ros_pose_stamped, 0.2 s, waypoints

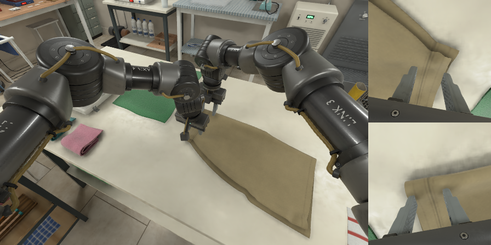R 670 -160 905, -1 -1 -100, -56 -83 1, 44. L 567 -88 908, 26 -17 -95, 55 83 0, 41. Base. Head -5 48. Camera 129 -7 1439, 67 -6 -74, -9 -100 0
right_pose: {position: {x: 0.6705, y: -0.1604, z: 0.9050}, orientation: {x: 0.956, y: -0.293, z: -0.003, w: 0.004}}
right_gripper: {position: 0.0438}
left_pose: {position: {x: 0.5667, y: -0.0878, z: 0.9077}, orientation: {x: 0.286, y: 0.945, z: -0.047, w: 0.149}}
left_gripper: {position: 0.0411}
base: {forward: 0.0000, left: 0.0000, turn_left: 0.000}
head: {pan: -0.087, tilt: 0.837}

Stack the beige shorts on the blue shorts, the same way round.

right_pose: {position: {x: 0.6707, y: -0.1605, z: 0.8987}, orientation: {x: 0.957, y: -0.291, z: -0.003, w: 0.002}}
left_pose: {position: {x: 0.5669, y: -0.0878, z: 0.9015}, orientation: {x: 0.286, y: 0.945, z: -0.047, w: 0.150}}
base: {forward: 0.0003, left: 0.0000, turn_left: 0.000}
head: {pan: -0.088, tilt: 0.836}
